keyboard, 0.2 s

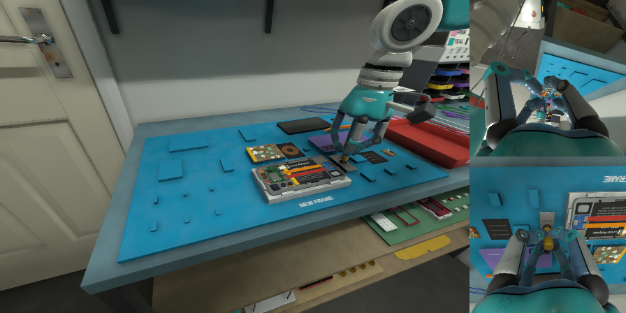R 242 208 326, -4 100 -5, -87 -1 50, 7, tips 0 -10 122, 11 0 123, 0 11 123, -10 0 122. L -237 101 105, 40 91 12, -90 36 25, 6, tips 0 0 123, 19 0 91, 0 -19 91, -19 0 91. Base. Head -27 35. Camera 259, 0 57 82, 100 0 0

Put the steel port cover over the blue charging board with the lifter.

R> r7 x7 thumb 0 -2 2 index 2 0 3 middle 0 3 3 ring -3 0 3
